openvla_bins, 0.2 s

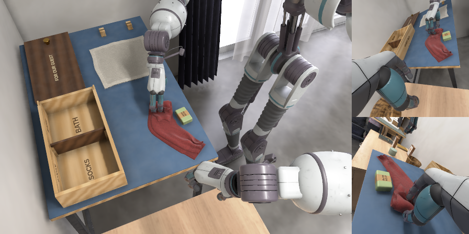R -68 -51 1295, -1 73 68, -11 68 -73, 31, tips 21 28 153, 30 79 155, 6 80 154. L 101 215 945, 0 59 81, 84 43 -32, 52, tips 21 -22 153, 30 -94 154, 6 -94 154. Camera 1038, 0 -59 -80

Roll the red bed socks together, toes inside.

127 129 128 122 127 128 46 128 130 128 128 125 128 128 126 128 128 128 128 128 128 128 112 128 128 128 128 128 128 128 128 128
